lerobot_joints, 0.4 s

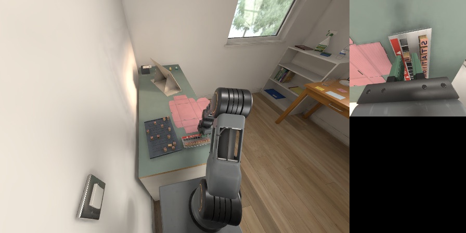R joints 20 36 111 0 32 69, 461 -146 60, 1 0 -100, -100 -1 -1, 21. Torso joints 517. Base. Head -11 46. Camera 19 150 746, 68 -14 -72, -20 -98 0
{"j1.pos": 20.1, "j2.pos": 36.2, "j3.pos": 111.1, "j4.pos": 0.4, "j5.pos": 32.3, "j6.pos": 69.0, "grip.pos": 22, "t1.pos": 516.8, "forward.pos": 0.0, "left.pos": 0.0, "turn_left.pos": 0.0, "pan.pos": -11.5, "tilt.pos": 45.8}

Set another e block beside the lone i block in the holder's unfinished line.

{"j1.pos": 8.8, "j2.pos": 30.4, "j3.pos": 120.3, "j4.pos": 0.1, "j5.pos": 28.9, "j6.pos": 80.0, "grip.pos": 18, "t1.pos": 516.8, "forward.pos": 0.0, "left.pos": 0.0, "turn_left.pos": 0.0, "pan.pos": -11.6, "tilt.pos": 45.7}
